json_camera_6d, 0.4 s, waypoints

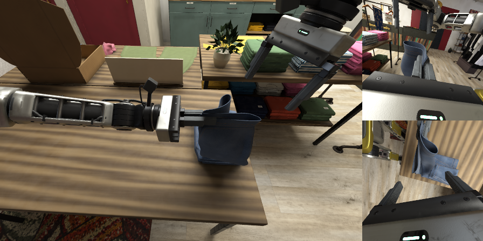R 194 -72 325, -28 72 63, -40 -69 60, 110. L 70 -6 352, 100 2 -6, -5 77 -63, 6. Base. Head 0 49. Camera 1343, 0 -66 -75
{"right": {"position": [0.194, -0.072, 0.325], "rotation": [-0.869, 0.086, -0.487, -0.405, -0.688, 0.602], "gripper": 0.110}, "left": {"position": [0.070, -0.006, 0.352], "rotation": [-0.039, -0.635, -0.771, -0.053, 0.772, -0.633], "gripper": 0.006}, "base": [0.000, 0.000, 0.000], "head": [-0.001, 0.848]}

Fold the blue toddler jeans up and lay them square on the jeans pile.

{"right": {"position": [0.136, -0.058, 0.308], "rotation": [-0.833, 0.185, -0.521, -0.501, -0.650, 0.571], "gripper": 0.110}, "left": {"position": [0.070, -0.006, 0.352], "rotation": [-0.041, -0.634, -0.772, -0.054, 0.773, -0.632], "gripper": 0.006}, "base": [0.000, 0.000, 0.000], "head": [0.017, 0.845]}
